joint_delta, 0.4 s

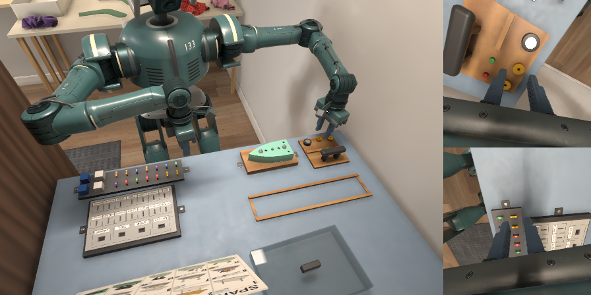R joints 97 25 -86 113 -81 94 -1, 359 -42 151, -1 -1 -100, 100 0 -1, 23. L joints 80 87 -85 102 89 -85 -67, 379 476 63, -1 -1 -100, -99 -13 1, 34. Torso joints 377. Base. Camera 893 -123 743, -63 24 -74, 35 94 0

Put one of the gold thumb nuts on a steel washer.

L479500488506485535508500 B500500500
